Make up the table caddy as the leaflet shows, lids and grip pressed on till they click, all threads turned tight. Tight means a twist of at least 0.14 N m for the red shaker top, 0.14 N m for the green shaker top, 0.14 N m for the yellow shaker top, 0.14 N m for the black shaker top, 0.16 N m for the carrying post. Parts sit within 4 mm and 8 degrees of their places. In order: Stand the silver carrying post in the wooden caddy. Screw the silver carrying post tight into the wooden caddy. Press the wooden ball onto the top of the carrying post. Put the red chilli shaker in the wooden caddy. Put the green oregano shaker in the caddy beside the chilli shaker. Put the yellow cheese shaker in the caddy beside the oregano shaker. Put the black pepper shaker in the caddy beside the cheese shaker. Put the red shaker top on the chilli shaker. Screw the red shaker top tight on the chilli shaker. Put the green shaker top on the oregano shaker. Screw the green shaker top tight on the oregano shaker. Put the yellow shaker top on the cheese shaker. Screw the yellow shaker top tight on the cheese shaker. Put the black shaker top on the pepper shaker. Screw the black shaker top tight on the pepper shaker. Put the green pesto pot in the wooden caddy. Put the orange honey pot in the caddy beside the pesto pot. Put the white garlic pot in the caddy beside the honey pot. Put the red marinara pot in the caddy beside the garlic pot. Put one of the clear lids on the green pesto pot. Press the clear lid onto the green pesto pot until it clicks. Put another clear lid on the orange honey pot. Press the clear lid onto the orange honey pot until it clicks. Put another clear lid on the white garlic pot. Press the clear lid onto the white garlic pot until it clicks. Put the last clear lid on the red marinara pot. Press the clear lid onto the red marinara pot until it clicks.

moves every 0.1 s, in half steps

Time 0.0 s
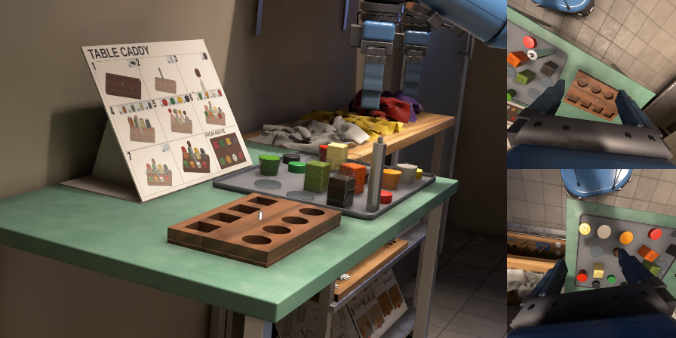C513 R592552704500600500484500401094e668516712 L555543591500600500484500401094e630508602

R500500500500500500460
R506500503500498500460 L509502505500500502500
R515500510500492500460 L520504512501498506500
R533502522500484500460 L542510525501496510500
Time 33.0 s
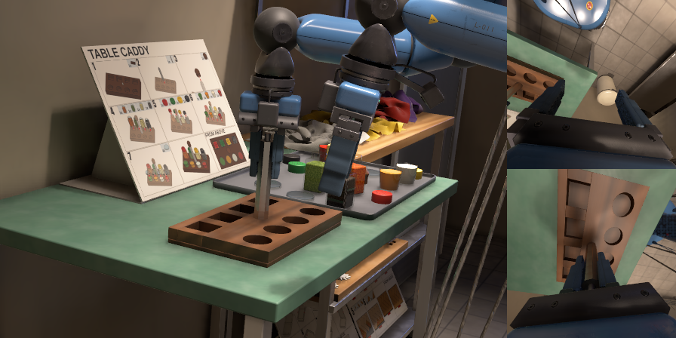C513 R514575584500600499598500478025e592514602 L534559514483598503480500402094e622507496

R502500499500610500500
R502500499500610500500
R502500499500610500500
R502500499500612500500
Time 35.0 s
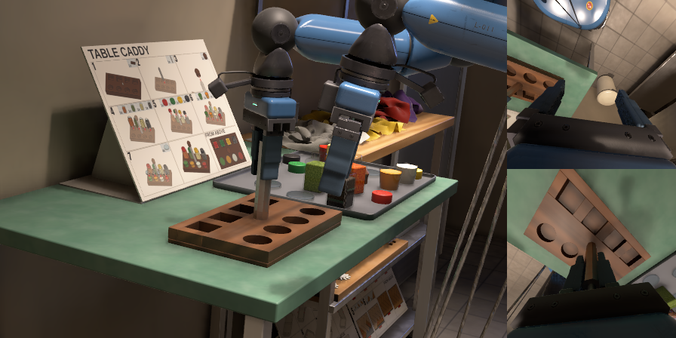C513 R514575584501600500460500592025e591514601 L534559514483598503480500402094e622507496

hold
hold
hold
R500498500500492500500
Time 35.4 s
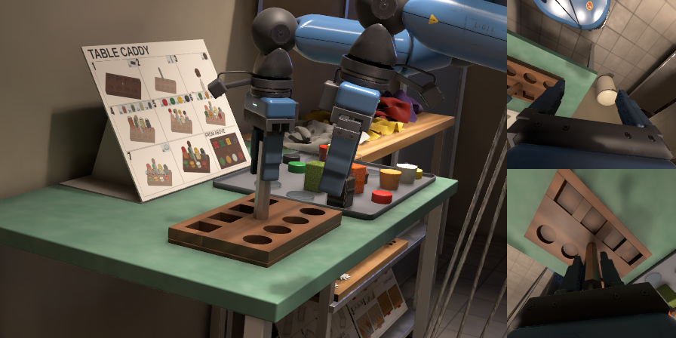C513 R514575584501600500461500592034e591514601 L534559514483598503480500402094e622507496

R500498500500454500500
R499500498500412500500
R499500498500394500500
R500498500500390500500
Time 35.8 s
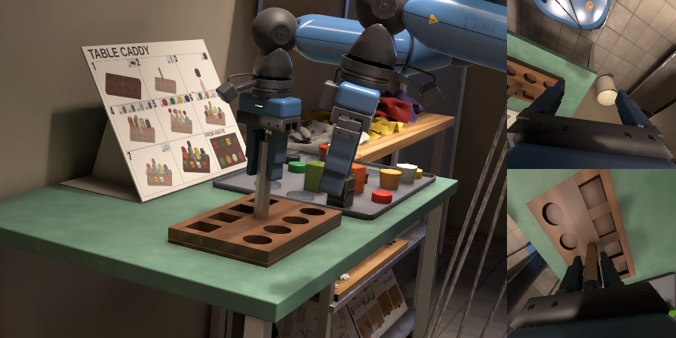C513 R514575584501600501418500557034e591514601 L534559514483598503480500402094e622507496

R502498499500388500500
R502500499500390500500
R502500499500390500500
R502500501500390500500
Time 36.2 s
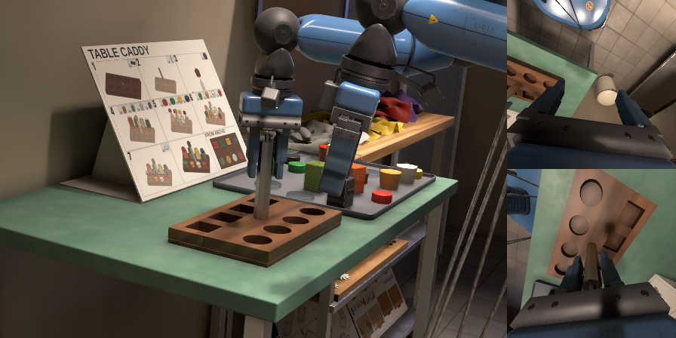C513 R514575583500600501403500476034e592514601 L534559514483598503480500402094e622507496

R501500502500390500500
R501500502500390500500
R500500500500390500500
R500500500500390500500
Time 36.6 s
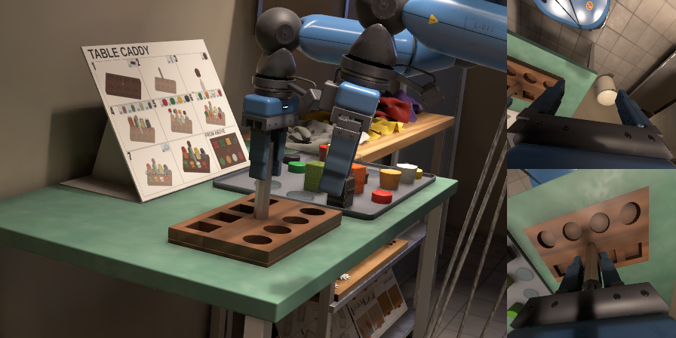C513 R514575584499600500453500412034e593514601 L534559514483598503480500402094e622507496

R501500502500388500500
R502500501500388500500
R500500500500390500500
R500500500500390500500
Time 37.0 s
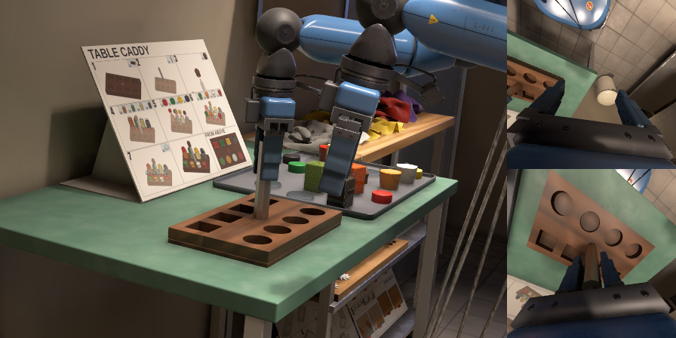C513 R514575584499600499536500407034e593515602 L534559514483598503480500402094e622507496

R500498500500390500500
R501500502502390499500
R498500501501390502500
R500500500500390500500
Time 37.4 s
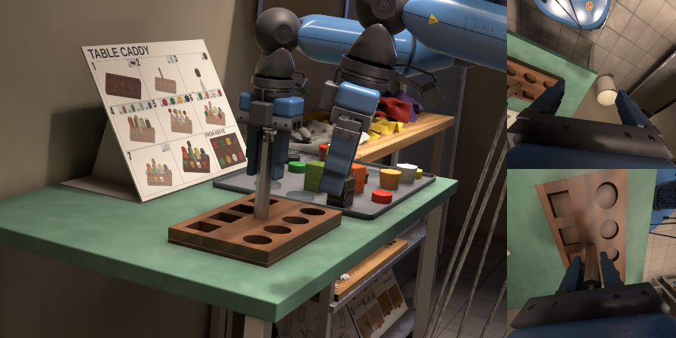C513 R514575584499600499594500465034e592514602 L534559514483598503480500402094e622507496

R500500500500390500500
R498498501500390500500
R498498501500390500500
R500500500501396502485
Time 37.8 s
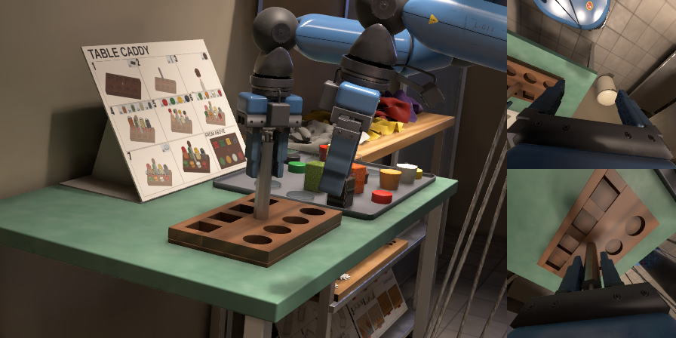C513 R514575584501600499588500547034e591514602 L534559514483598503480500402094e622507496

R500500500501436502500
R500500500500478500500
hold
hold
hold
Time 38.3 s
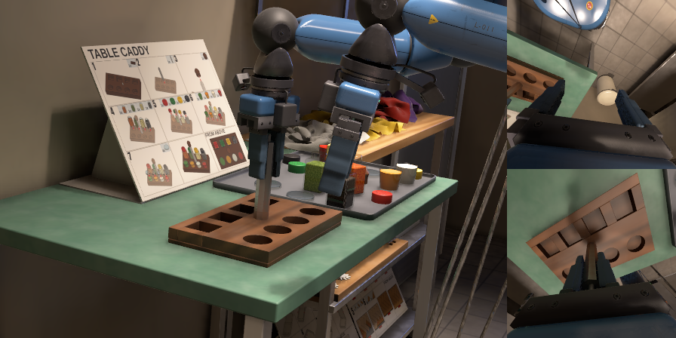C513 R514575584500600499571500570025e591514602 L534559514483598503480500402094e622507496

R500500500500548500492
R500500500500594500500
R500500500500610500500
R502500499500610500500
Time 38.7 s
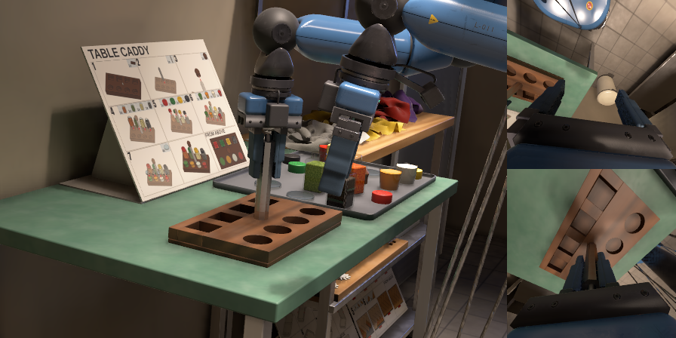C513 R514575584500600499598500520025e592514602 L534559514483598503480500402094e622507496

R502500499500610500500
R500502500500610500500
R500502500500610500500
R500502500500612500500
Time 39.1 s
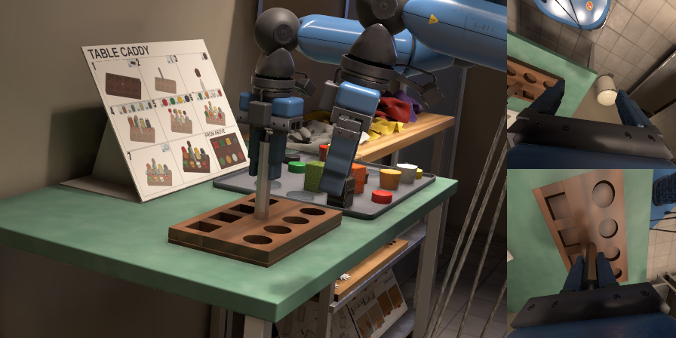C513 R514575584499600499581500441025e592514602 L534559514483598503480500402094e622507496

R500502500500612500500
R499502498500610500500
R499502498500610500500
R499502498500610500500
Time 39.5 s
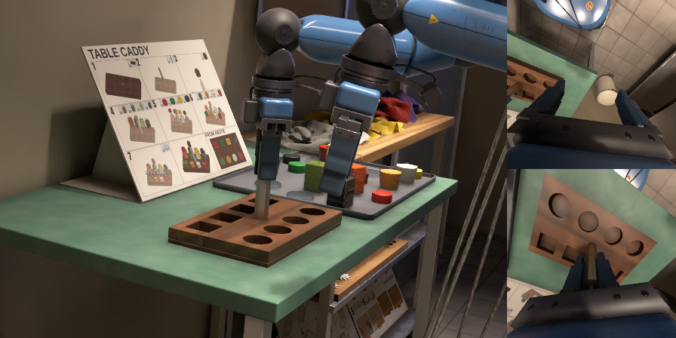C513 R514576584499600500508500400025e592514602 L534559514483598503480500402094e622507496

R500504500500610500500
R500504500500610500500
R500504500500612500500
R500504500500612500500
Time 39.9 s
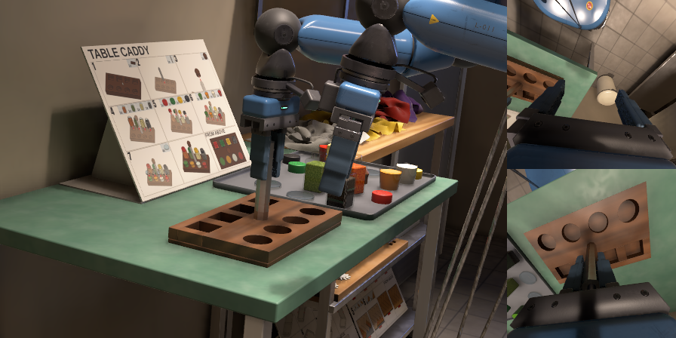C513 R514576584499600501431500428025e592514601 L534559514483598503480500402094e622507496

R500504500500610500500
R500504500500610500500
R500506500500610500500
R500506500500610500500
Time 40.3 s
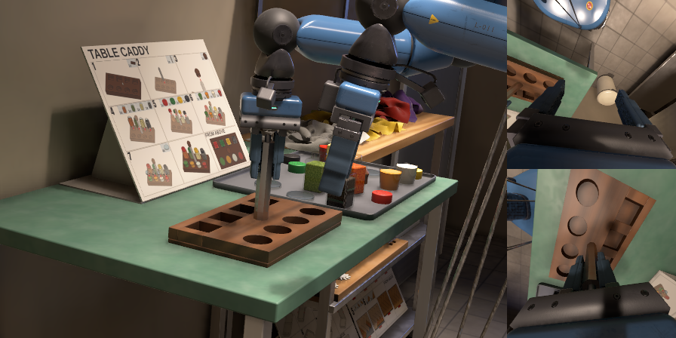C513 R514576584500600501400500504025e591514601 L534559514483598503480500402094e622507496

R500506500500610500500
R500506500500610500500
R500506500500612500500
R500506500500606500510
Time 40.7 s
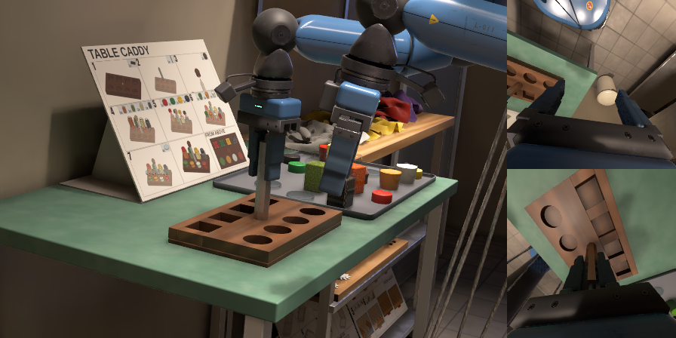C513 R514576584501600501436500577025e591514601 L534559514483598503480500402094e622507496

R500506500500566500508
R501504502500524500500
R502504501
hold
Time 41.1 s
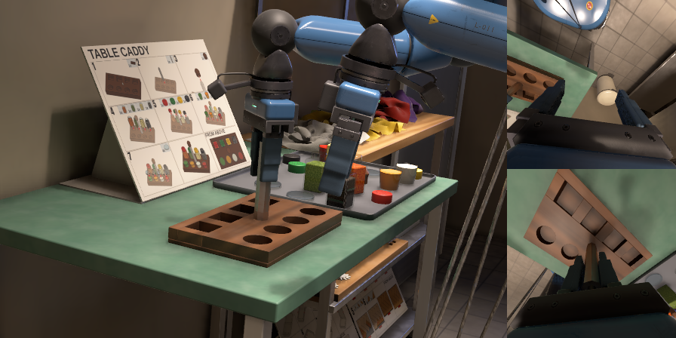C513 R514576584501600500461500592033e591514601 L534559514483598503480500402094e622507496

hold
hold
hold
R500486500
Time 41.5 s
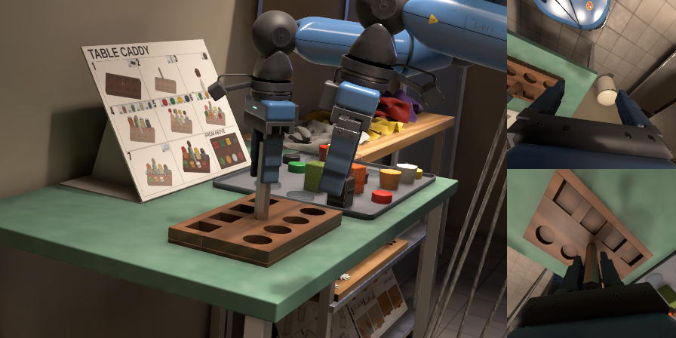C513 R514577584501600500461500592033e591514601 L534559514483598503480500402094e622507496

R500468500
R500440500
R501416502500500500518
R503406510499496502500
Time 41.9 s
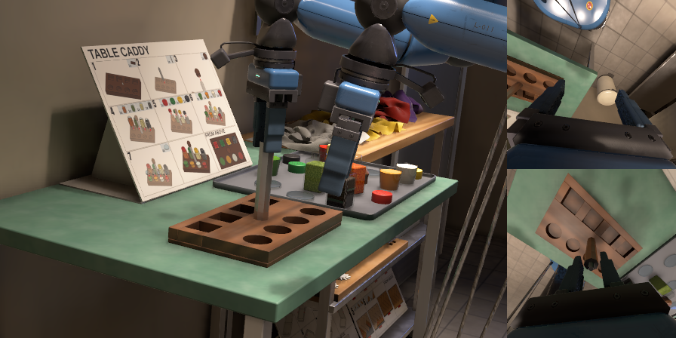C513 R514561584500600500461500592033e591514601 L534559514483598503480500402094e622507496

R510414520499492502500
R520452538497488505500
R528492556496482507500
R538520578497472505500
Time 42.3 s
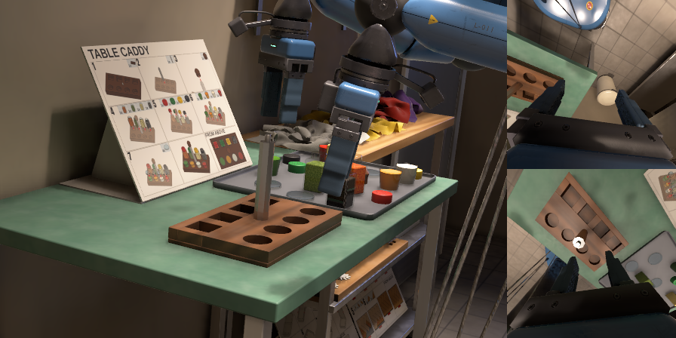C513 R519553594495600497450500587051e596515604 L534559514483598503480500402094e622507496

R547534594499464502500
R552538603502458499500
R555536607505454496500
R555536607506452494500
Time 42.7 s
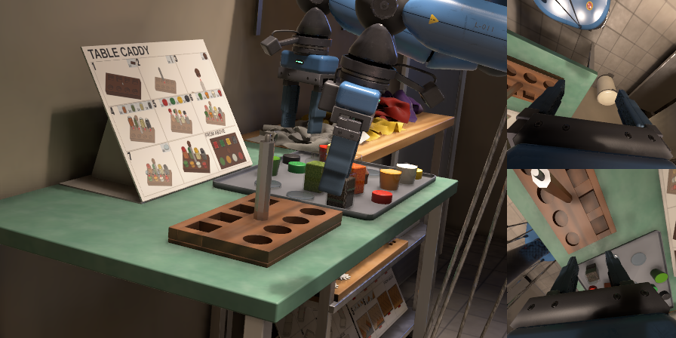C513 R530561617497600497425500566051e609517608 L534559514483598503480500402094e622507496

R555534607506450494500
R558532608509450495500
R558530610510450497500
R558530610510448497500
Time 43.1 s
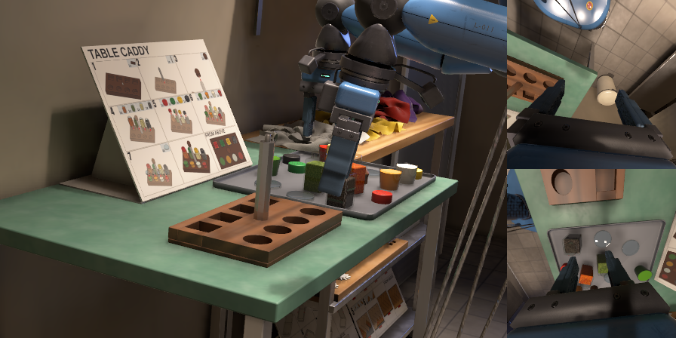C513 R543568641500600502406499533051e615517607 L534559514483598503480500402094e622507496

R558530610511448497500
R558530610514450498500
R557530610512450498500
R557528610512448498500
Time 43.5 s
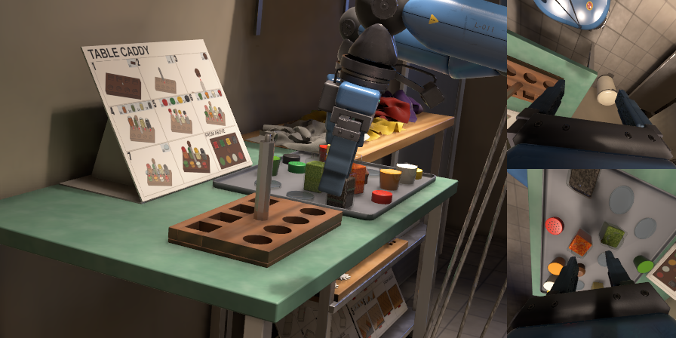C513 R556575665499600510400499494051e616517606 L534559514483598503480500402094e622507496

R555530607513450500500
R547536594511456503500
R538540576509466502500
R524538545506480500500
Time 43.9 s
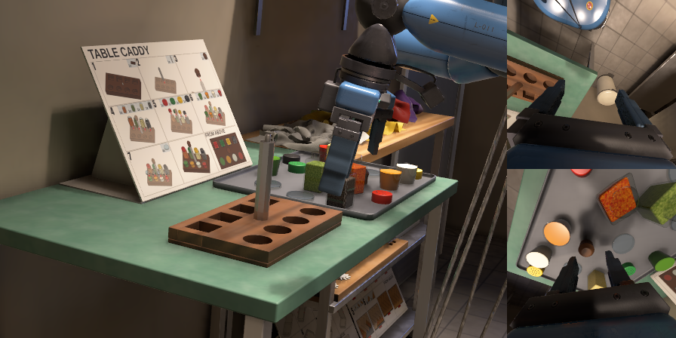C513 R566583684494599515406499465051e614517608 L534559514483598503480500402094e622507496

R508530519504492499500
R499518504
hold
hold
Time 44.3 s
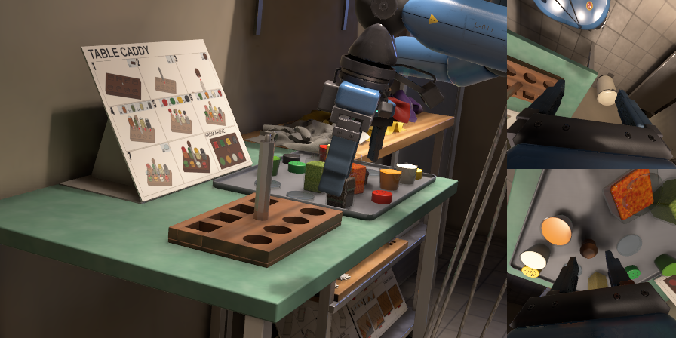C513 R566587685494599516407500463051e614517609 L534559514483598503480500402094e622507496

hold
hold
R502508501
R504518501
R504530499
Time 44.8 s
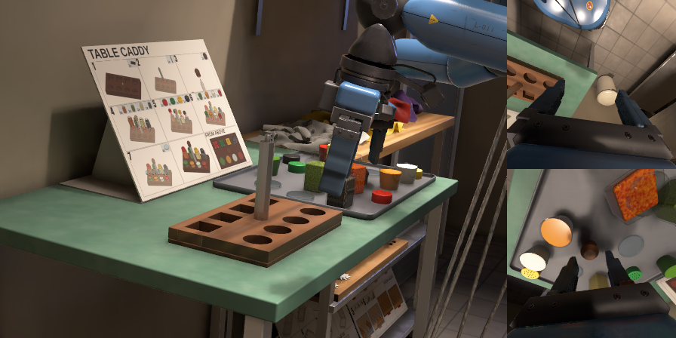C513 R566588685494599516407500463051e613517610 L534559514483598503480500402094e622507496

R502540499
R502534499
R500522500
R500510500
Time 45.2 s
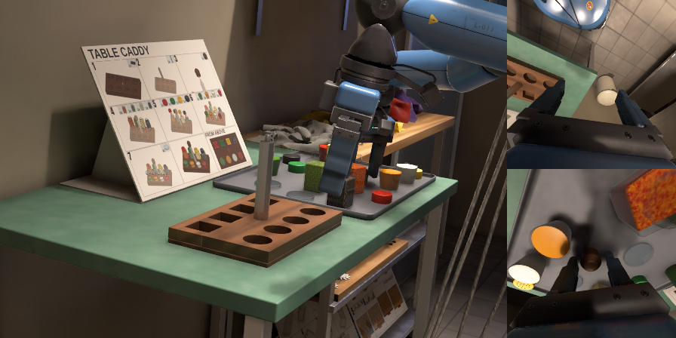C513 R567596685494599516407500463051e613517611 L534559514483598503480500402094e622507496

R500502500
hold
hold
R500500500501498502477
hold
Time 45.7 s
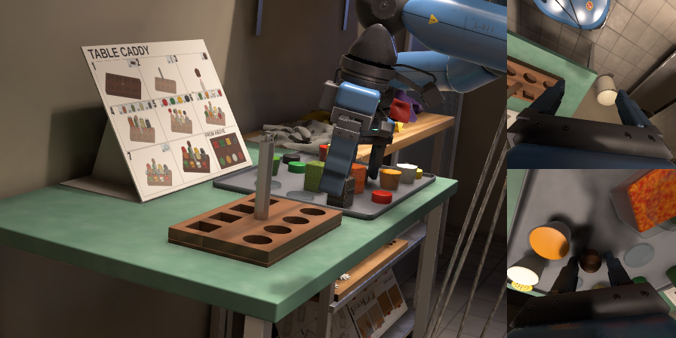C513 R567596685494598516407500463051e613517610 L534559514483598503480500402094e622507496

R500500500500500500500
hold
hold
hold
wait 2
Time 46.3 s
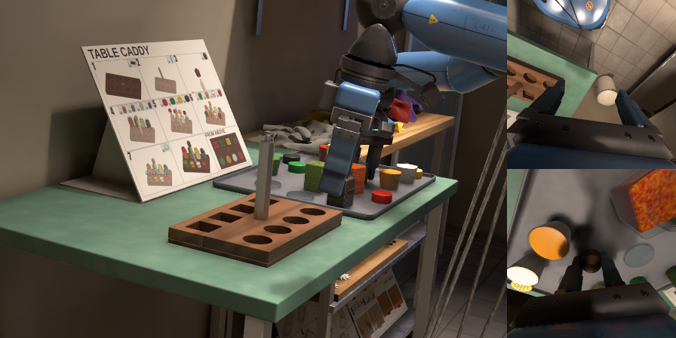C513 R567596685493598516407500463036e613517610 L534559514483598503480500402094e622507496

R500486500500500500490
R500468500
R499440496
R497416489
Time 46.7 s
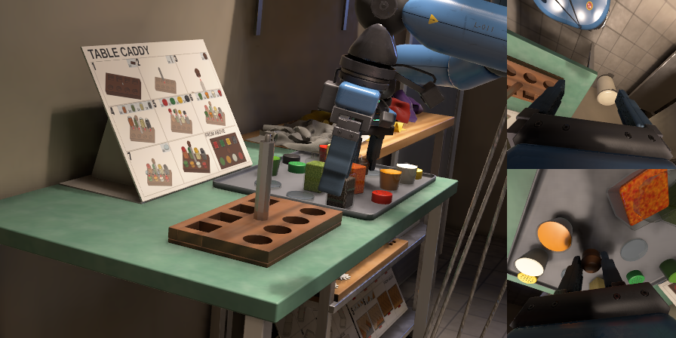C513 R567589684493598516407500463036e614517609 L534559514483598503480500402094e622507496

R483408465
R468412437
R459432412500496500500
R452452397498490501500
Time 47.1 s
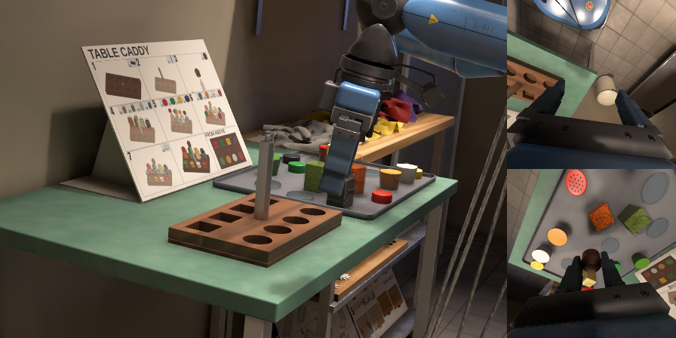C513 R561571672493598517408500462036e619517603 L534559514483598503480499402094e622507496

R446464391498482501500
R444470392498476501500
R444472390498468501500
R442472390498462501500
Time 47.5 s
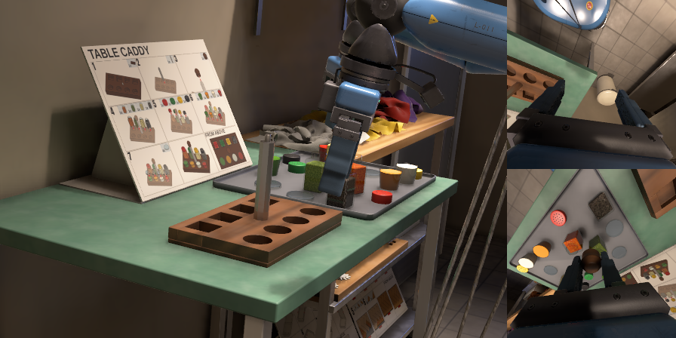C513 R550564651491598516414500449036e624517602 L534559514483598503480500402094e622507496

R440472391498458501500
R439474389498454501500
R439474389498450501500
R439474389498448501500
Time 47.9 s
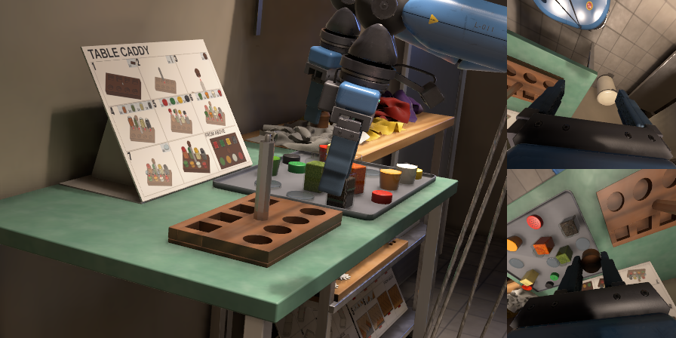C513 R536557624486598511439500421036e621517606 L534559514483598503480500402094e622507496

R439474389500448500500
R440474391500446500500
R440474391498444499500
R441476395498446499500
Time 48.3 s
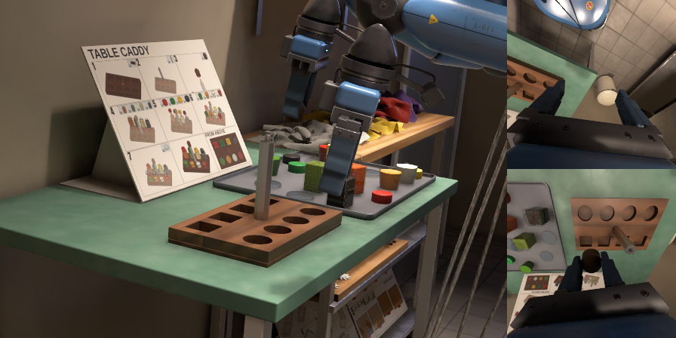C513 R523551600483598505475500403036e608517606 L534559514483598503480499402094e622507496

R449484409498454501500
R460492429498464501500
R477504459500478500500
R491514484
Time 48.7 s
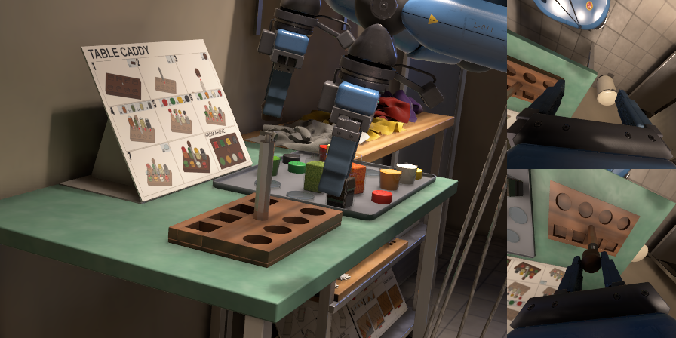C513 R514550584483599500502500400036e598516603 L534559514483598503480500402094e622507496

R499512496
hold
R500500500
R499500498500498500500
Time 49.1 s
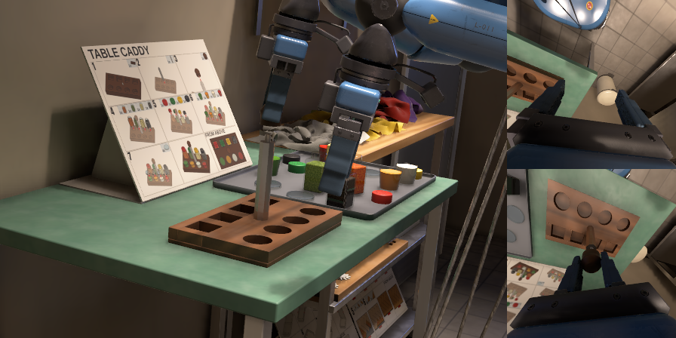C513 R514551584483598500503500400036e598516603 L534559514483598503480500402094e622507496

hold
R500500500
hold
hold
hold
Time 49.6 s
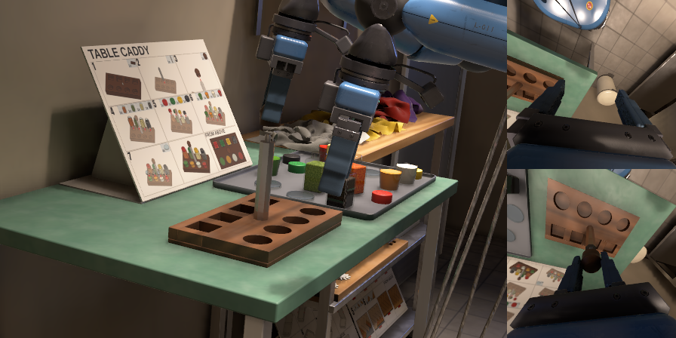C513 R514551584483598499504500400036e598516603 L534559514483598503480500402094e622507496

R498508501
R496520501499500502500
R498528501
R500528500
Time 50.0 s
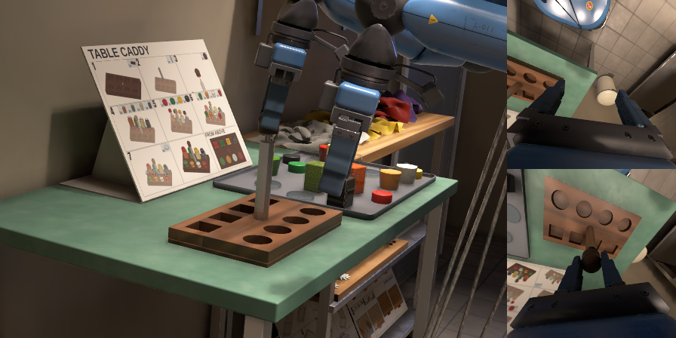C513 R513554584482598499504500400036e600516603 L534559514483598503480500402094e622507496

R500522500
R500514500
hold
hold
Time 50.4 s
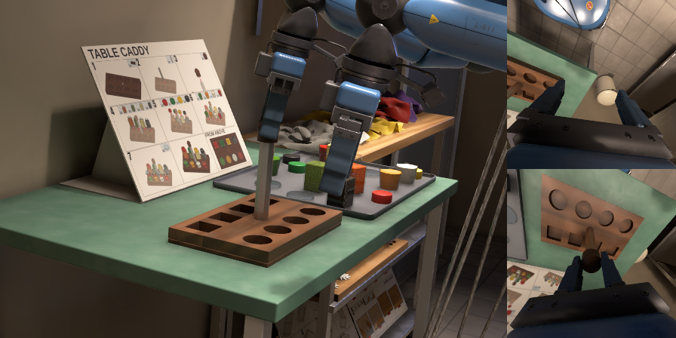C513 R513558584481598499504500400036e600516603 L534559514483598503480500402094e622507496

hold
R500510500
R500512500
R501516502
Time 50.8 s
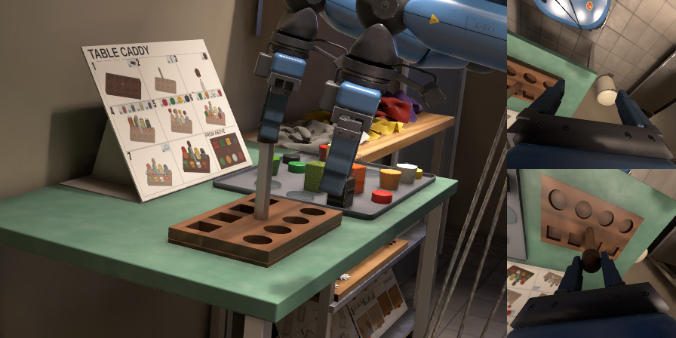C513 R513558584481598499504500400036e600516603 L535559514483598503480500402094e622507496

R501518502
hold
hold
R501510502
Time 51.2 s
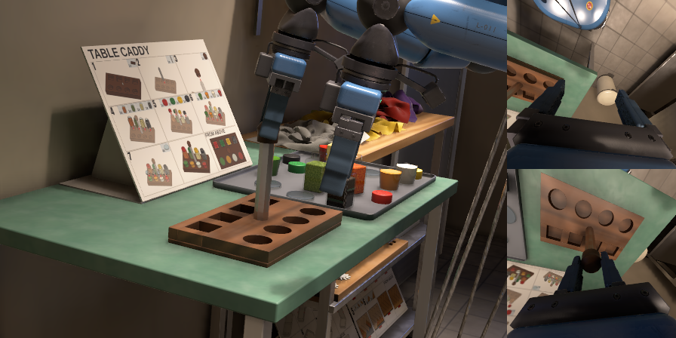C513 R513558584481598499504500400036e600516603 L535559514483598503480500402094e622507496

R501502502501500498510
R501502502501500498509
hold
hold
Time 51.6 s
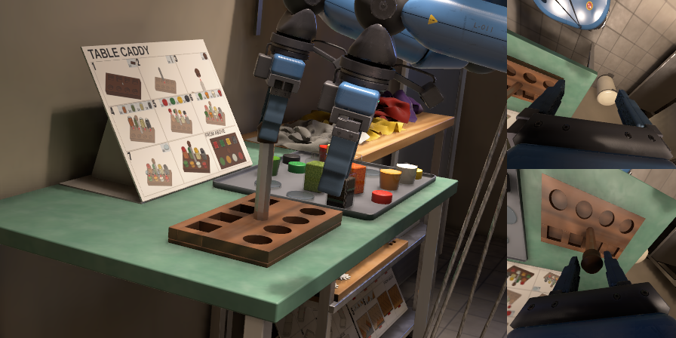C513 R513559584482598499504500400046e600516603 L534559514483598503480500402094e622507496

hold
hold
hold
hold
hold
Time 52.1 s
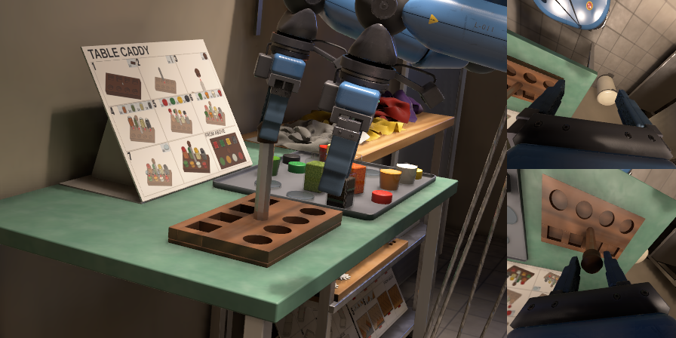C513 R513559584482598499504500400045e600516603 L534559514483598503480500402094e622507496

R500486500
R502470499
R506450505500504500500
R511440515499508498512
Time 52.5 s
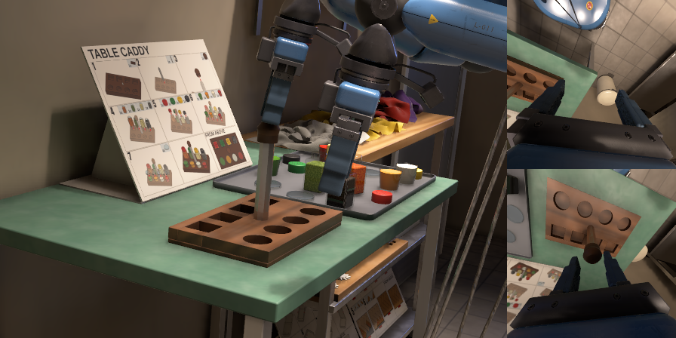C513 R514552584482598500503500400045e599516603 L534559514483598503480500402094e622507496

R527454542498518494500
R544480570500530492500
R558508587500538492500
R564528595499542490500
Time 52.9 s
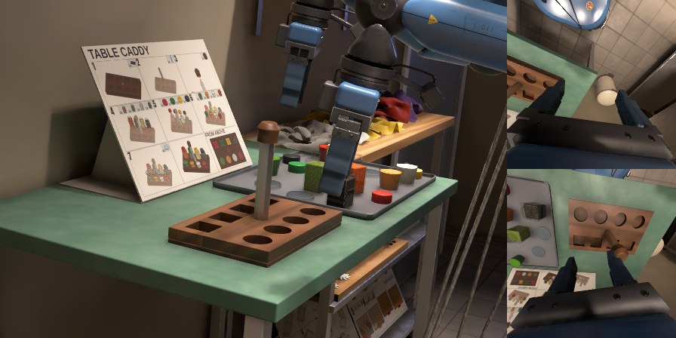C513 R524548601488599502478499402057e605517606 L534559514483598503480500402094e622507496

R566536599497542490500
R566538599497542490500
R565540597497540490500
R563540598498538492500
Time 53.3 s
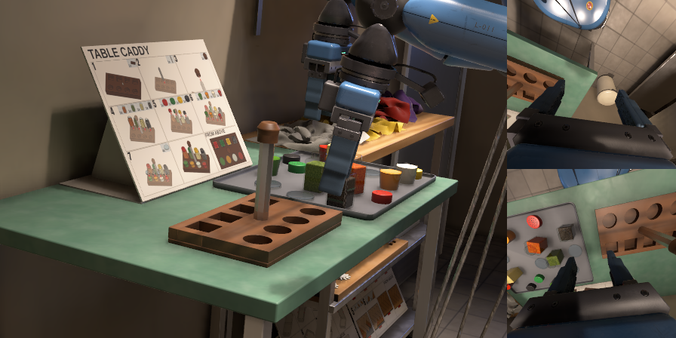C513 R539556623495600501449499414057e616517607 L534559514483598503480500402094e622507496

R564542600498536492500
R562544600498534492500
R559546599498530494500
R557546598499524496500
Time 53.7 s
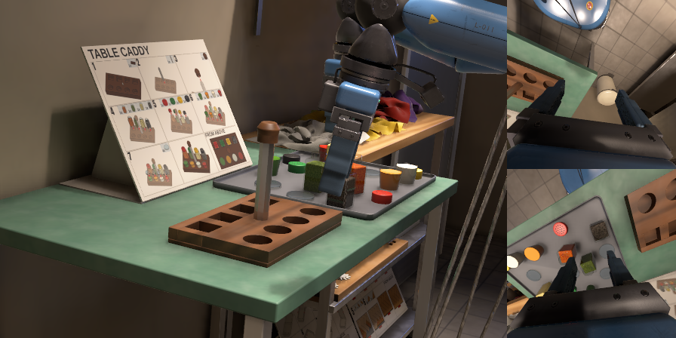C513 R552566644500600499430499429057e620517604 L534559514483598503480500402094e622507496

R550546587499514498500
R539542574502506499500
R526534551
R513524528
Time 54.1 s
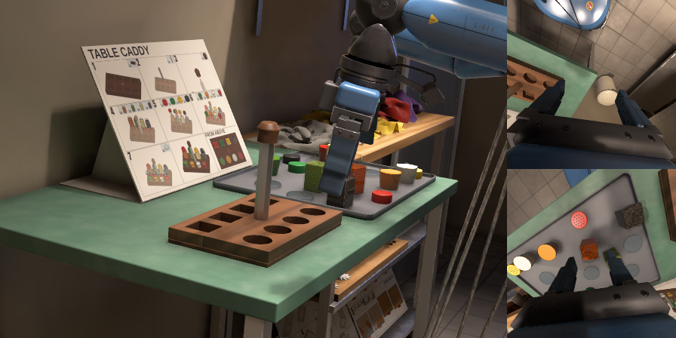C513 R560574658500600499426499432057e618517604 L534559514483598503480500402094e622507496

R503514511
R501504504
hold
hold
hold
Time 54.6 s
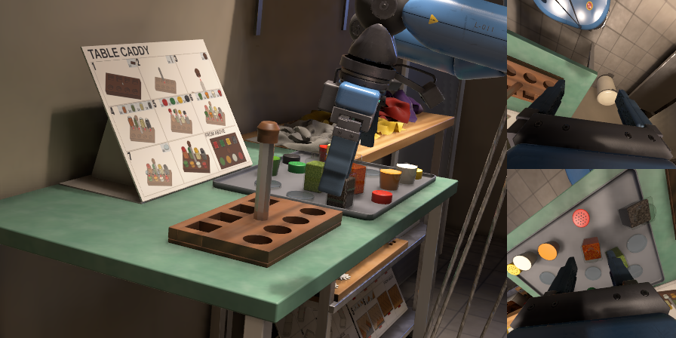C513 R560575659500600499426500432057e618517604 L534559514483598503480500402094e622507496

R498510501
R498524501
R500542500
R500554500
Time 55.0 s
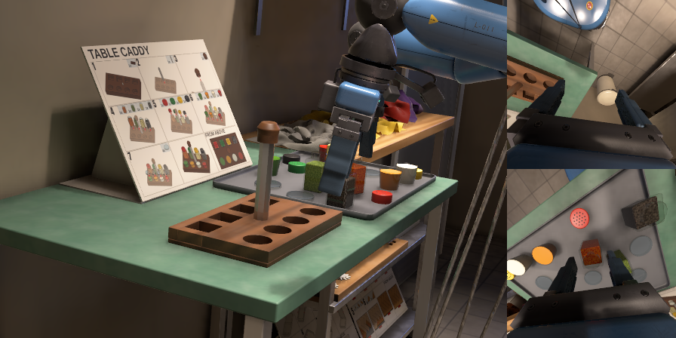C513 R560582659500600499427500432057e618517605 L534559514483598503480500402094e622507496

R500544500502500501500
R500528500
R502514499
R500504500
